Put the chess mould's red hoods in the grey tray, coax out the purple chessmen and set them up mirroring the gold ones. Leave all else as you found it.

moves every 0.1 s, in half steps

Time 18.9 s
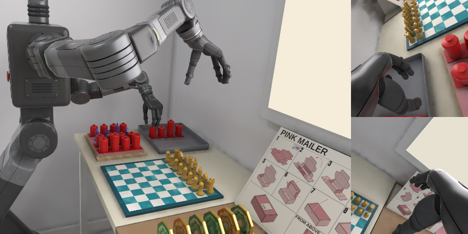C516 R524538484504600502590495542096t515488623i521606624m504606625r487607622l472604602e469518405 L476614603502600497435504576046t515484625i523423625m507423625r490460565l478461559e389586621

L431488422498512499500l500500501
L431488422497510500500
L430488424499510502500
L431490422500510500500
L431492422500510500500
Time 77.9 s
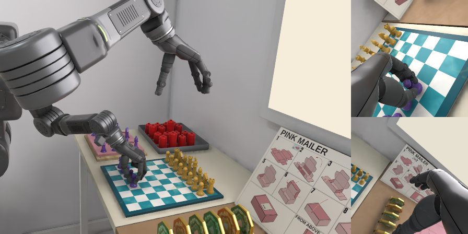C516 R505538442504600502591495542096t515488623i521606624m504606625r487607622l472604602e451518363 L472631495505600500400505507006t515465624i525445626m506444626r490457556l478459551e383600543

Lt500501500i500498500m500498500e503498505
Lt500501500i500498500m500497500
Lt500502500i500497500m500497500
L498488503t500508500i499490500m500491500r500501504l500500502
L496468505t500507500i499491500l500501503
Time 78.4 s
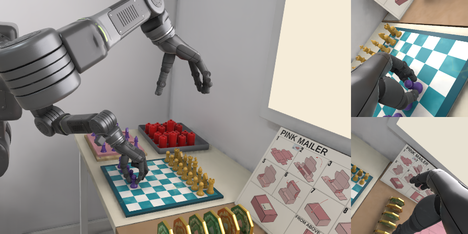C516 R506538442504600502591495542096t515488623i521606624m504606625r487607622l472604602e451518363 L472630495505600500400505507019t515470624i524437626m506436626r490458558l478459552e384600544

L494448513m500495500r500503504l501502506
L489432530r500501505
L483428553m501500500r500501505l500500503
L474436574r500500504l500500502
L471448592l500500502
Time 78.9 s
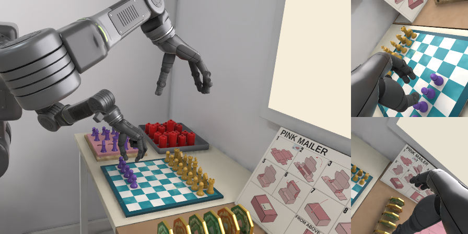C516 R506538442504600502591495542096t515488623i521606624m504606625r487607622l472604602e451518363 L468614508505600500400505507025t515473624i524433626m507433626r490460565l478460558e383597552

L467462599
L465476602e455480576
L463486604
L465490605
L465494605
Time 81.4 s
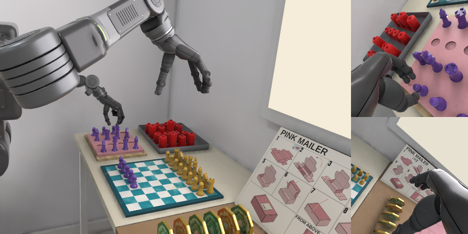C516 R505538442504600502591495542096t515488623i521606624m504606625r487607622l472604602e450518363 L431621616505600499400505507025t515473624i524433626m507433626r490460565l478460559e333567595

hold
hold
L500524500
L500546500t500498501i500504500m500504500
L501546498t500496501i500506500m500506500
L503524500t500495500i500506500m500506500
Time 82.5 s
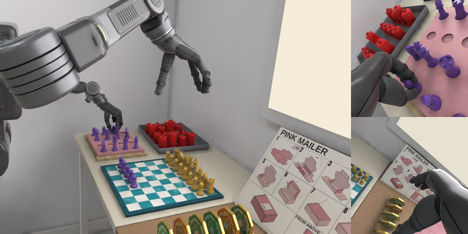C516 R505538442504600502591495542096t515488623i521606624m504606625r487607622l472604602e450518363 L432629616505600500400505507006t515465625i525445626m507443626r490460565l478460559e334571593

L500494500t501487495i498505497m499507496r500500498l501500498
L500486500t501485494i498506497m499508496r500500497
L500474500i498507497l501500497
L500462497t501487496r500500497
L501452493t501488496r500500497l500500498
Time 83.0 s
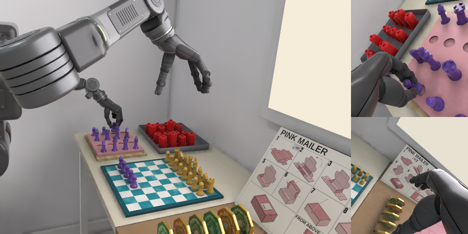C516 R505538442504600502591495542096t515488623i521606624m504606625r487607622l472604602e451518363 L432624616505600500400505507004t515464624i524444625m506444625r491460562l479460556e333569594

L505434484l500500498
L510422472r499500497l500500498
L518420448
L524428425r500499497l500499498
L529444408t501486496l500499498
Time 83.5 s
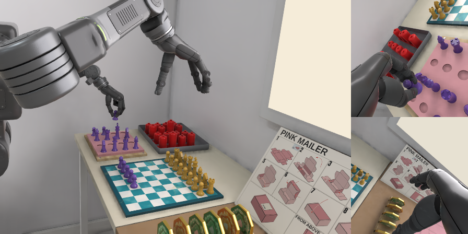C516 R505538442504600502591495542096t515488623i521606624m504606625r487607622l472604602e450518363 L436605603505600500400505507004t515464624i524444625m506444625r490460558l478460553e333563597

L534462399t501485494i498508497m500508496
L536480393t502483494i498509497m500509496r499499499l500499499
L536490393t502482493l500499499
L538498392r500498499
L538504392t501485495i498508497m499508496
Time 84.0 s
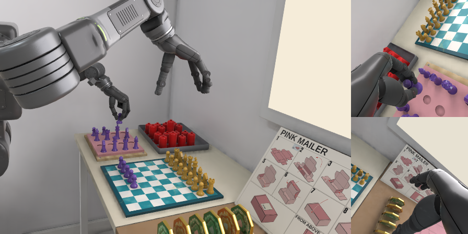C516 R505538442504600502591495542096t515488623i521606624m504606625r487607622l472604602e451518363 L446602575505600500400505507004t515463624i524444626m506444626r490458556l478458551e344571595

L536506391t501487496i499507497
L535506392
L536506393t501488496m500507497
L536506393
L536508393i498506498
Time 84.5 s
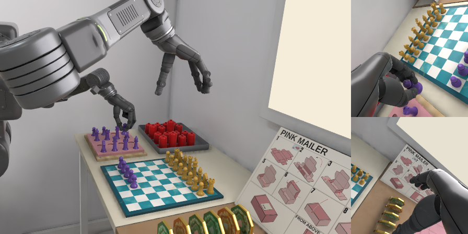C516 R505538442504600502591495542096t515488623i521606624m504606625r487607622l472604602e451518363 L456604547505600500400505507004t515464624i524445625m506444625r490457556l478458551e362583584

L536506391
L535506395
L535506392
L533510394
L535512392
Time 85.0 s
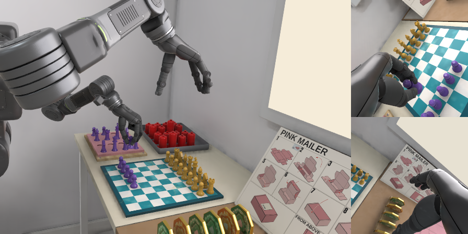C516 R506538442504600502591495542096t515488623i521606624m504606625r487607622l472604602e451518363 L466606518505600500400505507004t515464624i524444625m506444626r490457556l478458551e381591566

L535518395
L534524397
L532534402t501486495i498508497
L528546410t501484494i498509497m500508496
L522560428t502482493i498510496m500509495
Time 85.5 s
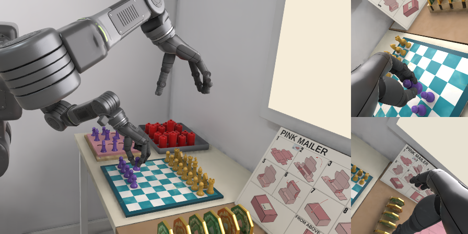C516 R506538442504600502591495542096t515488623i521606624m504606625r487607622l472604602e451518363 L475616492504600500400504507004t515463624i524445625m506444626r490457556l478458551e393594546

L515566448
L508560473
L503546490
L498526499
L497510500t501488497i498506498m499507497
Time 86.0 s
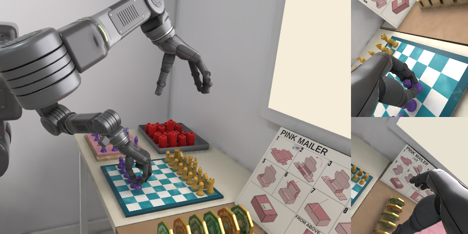C516 R505538442504600502591495542096t515488623i521606624m504606625r487607622l472604602e451518363 L477628486505600500400505507004t515463624i524445625m507444626r490457556l478458551e392596539

hold
Lt501488496
L498500503
L496508502
L494518501t501491497i499505498m500505497
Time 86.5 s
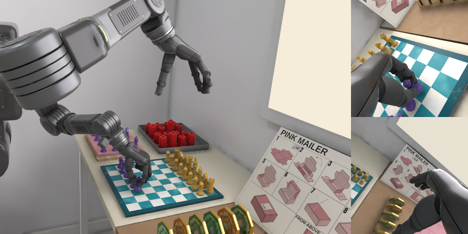C516 R506538442504600502591495542096t515488623i521606624m504606625r487607622l472604602e451518363 L477629486505600500400505507004t515463624i524444626m506444626r490457556l478458551e391597539

L494518501t500497499i500502499m500502499
L497510500t500501500i500499500m500499500
Lt500501500i500498500m500498500
Lt500501500i500498500m500498500
Lt500502500i500497500m500497500
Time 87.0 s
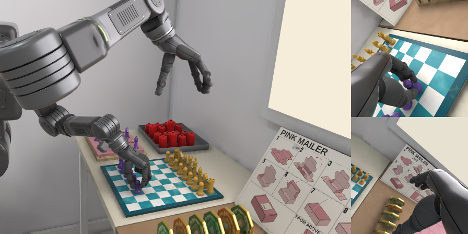C516 R505538442504600502591495542096t515488623i521606624m504606625r487607622l472604602e451518363 L477632486505600500400505507009t514466624i524442625m506441626r490457556l478458551e390597539

L499496502t500505500i500494500m500494500r500501501l500501501
L498478503t500507500i499491500m500492500r500503503
L495456509i499494500r500502506l501502505e511490512
L491434521r500501504l501501504e513488523
L484424536t501501500r500500503e509488530
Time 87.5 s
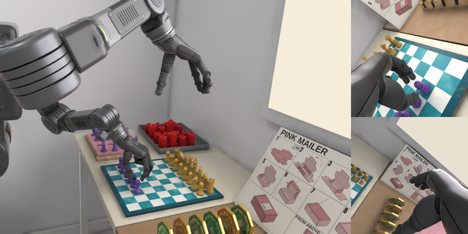C516 R506538442504600502591495542096t515488623i521606624m504606625r487607622l472604602e451518363 L476622489505600499400505507024t514473624i523434625m506433626r490460561l479460555e391596542

L473426560r500500502l500500502e497490546
L464438581
L457454596r500500502l500500502
L455472602r500500502l500500502
L452488605r500500502
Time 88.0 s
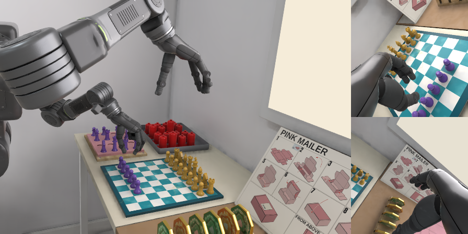C516 R505538442504600502591495542096t515488623i521606624m504606625r487607622l472604602e451518363 L465609511505600500400505507024t515473624i523434625m506433626r490460564l478460558e384594558

L452494608r500500502l500500501
L454500606
L454504606l501500501
L451506607e419468573
L451506607e416460571
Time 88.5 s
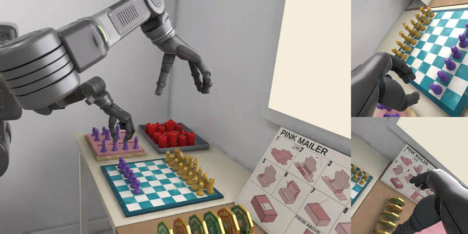C516 R505538442504600502591495542096t515488623i521606624m504606625r487607622l472604602e451518363 L453610539505600500400505507024t515473624i523434625m506433626r490460566l479461559e364589577

L454506606
L454506606
L454506606
L454506606
L454506606
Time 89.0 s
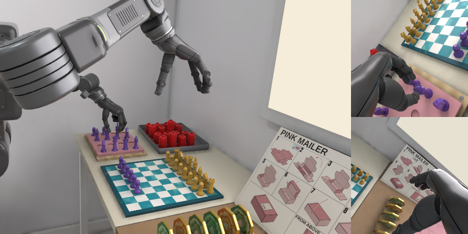C516 R505538442504600502591495542096t515488623i521606624m504606625r487607622l472604602e450518363 L441612567505600500400505507024t515473624i523434625m506433626r490460566l479460560e342575592

L454506606
L452508608
L453508604
L453510604
L455514605
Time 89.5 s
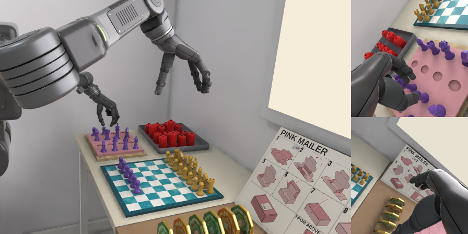C516 R505538442504600502591495542096t515488623i521606624m504606625r487607622l472604602e450518363 L428614595505600500400505507024t515473624i523434625m506433626r490460566l479460560e326556599

L459520593
L465522579
L474526558
L484526536
L493518515
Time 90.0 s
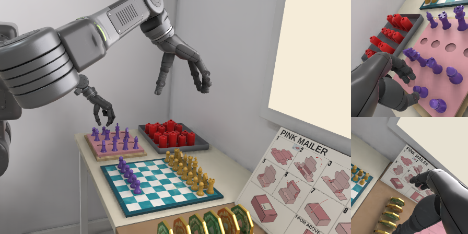C516 R505538442504600502591495542096t515488623i521606624m504606625r487607622l472604602e450518363 L421621611505600499400505507024t515473624i523434625m506433626r490460566l479460560e322550599

hold
L500500500
hold
L500502500
L500524500
L501546498t500497500i500503500m500503500
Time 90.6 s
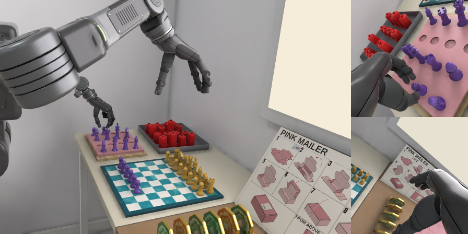C516 R505538442504600502591495542096t515488623i521606624m504606625r487607622l472604602e451518363 L421625611505600499400505507024t515473624i523434625m506433626r490460566l479460560e323552599

L500544497t500495500i500505500m500506500
L500524500t500495500i500505500
L500508500t500495500i500505500m500506500
L501502498t500496500i500505500m500506500
Lt500496500i500506500m500506500
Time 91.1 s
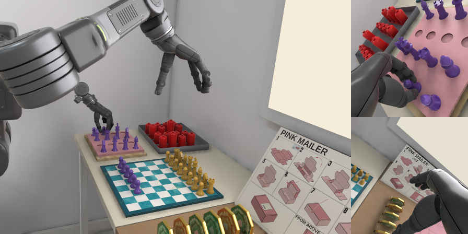C516 R505538442504600502591495542096t515488623i521606624m504606625r487607622l472604602e451518363 L421630611505600499400505507009t515466625i523442626m506442626r490460566l479460560e324557598

Lt500495500i500506500m500506500
L500496500t500497499i500502499m500502499
L498492499t501490497i499504498m500505497r500500498l500500499
L498486499t501483493i498507496m500508495r500500497l500500497
L500476500t502482493i498509497m499510495
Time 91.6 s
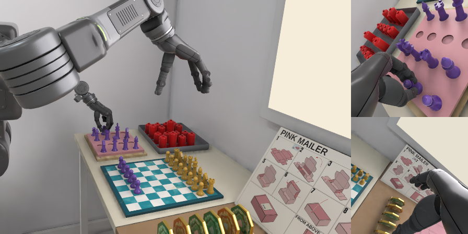C516 R505538442504600502591495542096t515488623i521606624m504606625r487607622l472604602e451518363 L421628611505600500400505507004t516463624i524444625m507444626r491460564l479460557e323556598

L501466496m499510495r500500497l500500497
L506454489t501484494i498509497r500500497
L514440470l501499498
L521436451r499500497l501499498
L533442427
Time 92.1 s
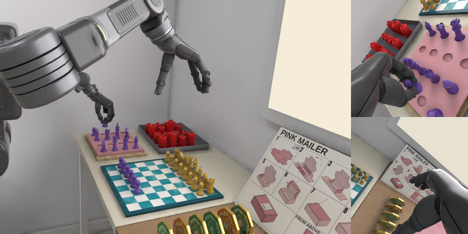C516 R505538442504600502591495542096t515488623i521606624m504606625r487607622l472604602e451518363 L424614603505600500400505507004t516463624i523444626m506444626r490460560l479459554e323549600

L541456410r500499497l500500498
L545472398
L548482395r500499498l500500498
L549490393
L548496395
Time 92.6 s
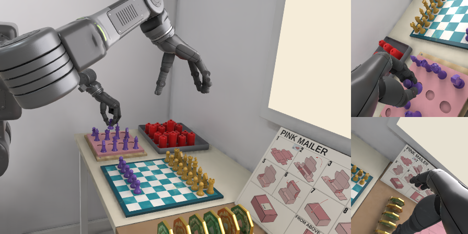C516 R505538442504600502591495542096t515488623i521606624m504606625r487607622l472604602e451518363 L436609577505600500400505507004t516463624i523444626m506444626r490459557l479459551e332563597

L546500394r499499499l500499499
L548500392
L546500394
L545502395
L546502394
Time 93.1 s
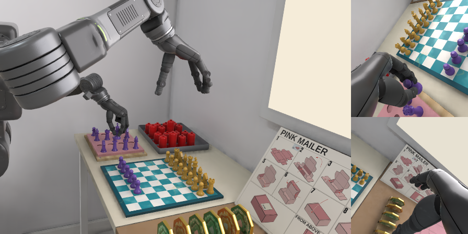C516 R505538442504600502591495542096t515488623i521606624m504606625r487607622l472604602e451518363 L449610549505600500400505507004t516463624i523444626m506444626r490458556l478458551e353582587

L548502392
L546500394
L545500395
L545500395
L545502395
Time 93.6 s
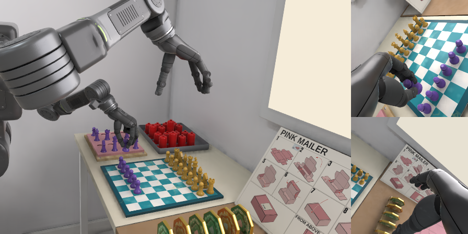C516 R506538442504600502591495542096t515488623i521606624m504606625r487607622l472604602e451518363 L462610520505600500400505507004t516463624i523444626m506444626r490458556l478458551e375592569

L544502397
L544504397
L544506397
L544510397
L544518397e553488424
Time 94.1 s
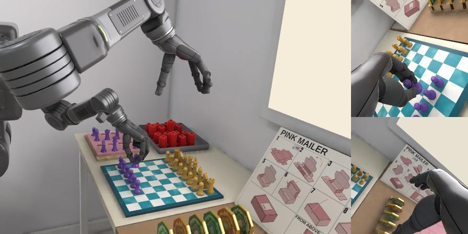C516 R506538442504600502591495542096t515488623i521606624m504606625r487607622l472604602e451518363 L475613492504600500400504507004t516463624i523444626m506444626r490458556l478458551e392594547

L542528403e556474445
L533546424e549470470
L523558449e536474487
L510556477t500484494r500499500e522482502
L502546494e513488510
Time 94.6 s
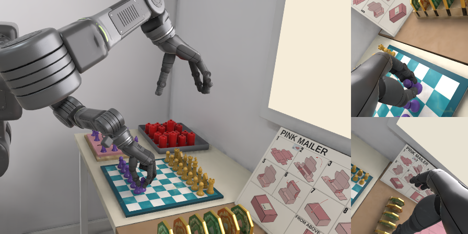C516 R506538442504600502591495542096t515488623i521606624m504606625r487607622l472604602e451518363 L482625477505600500400505507004t515463624i523444626m506444626r490458556l478458551e404588539

L498528503e505494509
hold
hold
hold
hold
hold
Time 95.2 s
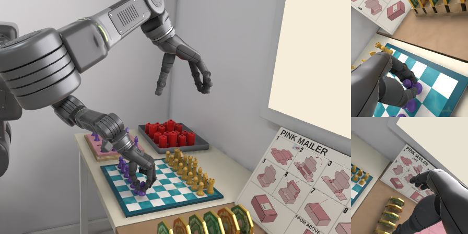C516 R506538442504600502591495542096t515488623i521606624m504606625r487607622l472604602e451518363 L481628477505600500400505507004t515463624i523444626m506444626r490457556l478458551e404587541

L498498503
hold
hold
hold
L496508502
L494518501500500497500t500488496i499507497m500507496e502498504
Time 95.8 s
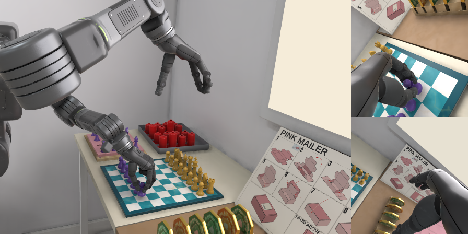C516 R506538442504600502591495542096t515488623i521606624m504606625r487607622l472604602e451518363 L481629477505600500400505507004t515463624i523444625m506444626r490457556l478458551e404587541

L494518501t500496499i500502499m500503499e507492508
L497510500t500501500i500499500m500499500e508490506
Lt500501500i499498500m500499500
Lt500501500i499498500m500498500
L499498502t500502500i500498500m500498500
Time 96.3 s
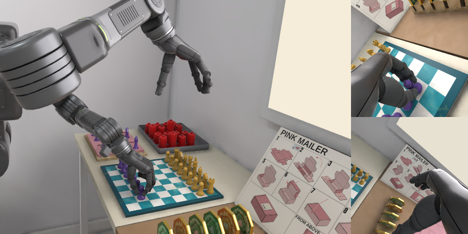C516 R506538442504600502591495542096t515488623i521606624m504606625r487607622l472604602e451518363 L481632477506600500400506507009t515465624i523441625m506442626r490457556l478458551e404586543

L499494502t500506500i500494500m500493500r500501501l500501501
L498478503t500508500i500491500m500491499r500503503e514486508
L495456506t500505500i500494500m500493499r500502506l500501504e518478517
L488436518m500497500
L480426535r500500503l501501506
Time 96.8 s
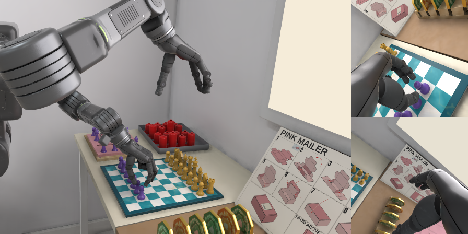C516 R506538442504600502591495542096t515488623i521606624m504606625r487607622l472604602e451518363 L479622480506600499400506507024t515472624i523434625m506433625r490460562l478460555e407583546

L467430558r500500502
L457438576r500500502l501501504
L451454591r500500502
L447472599500500503500r500500502
L446486600r500500502
